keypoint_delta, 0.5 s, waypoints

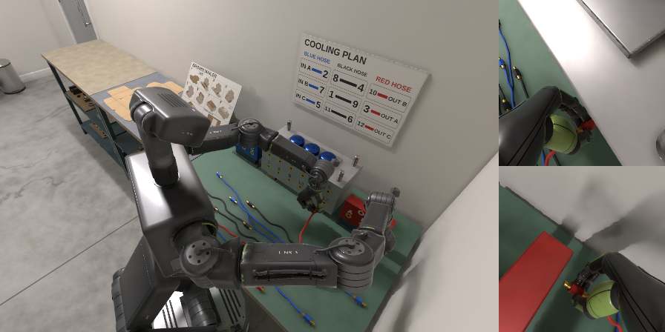R 440 832 474, -22 94 27, 68 34 -65, 10, tips 16 35 124, 24 61 125, 6 60 125, -10 43 56, -22 42 51. L 280 847 626, 39 85 -35, 60 -52 -60, 9, tips 15 -33 124, 23 -59 125, 6 -56 125, -10 -42 56, -22 -41 51. Base. Camera 922, 1 70 71, 100 -2 0

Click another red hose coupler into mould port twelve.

R517499519508504493494497506t502519493i498490497m499491496r500500500l501499500 L518500519495505505506495493t503471488i498515494m499514493r499500501l501501501 B500500500
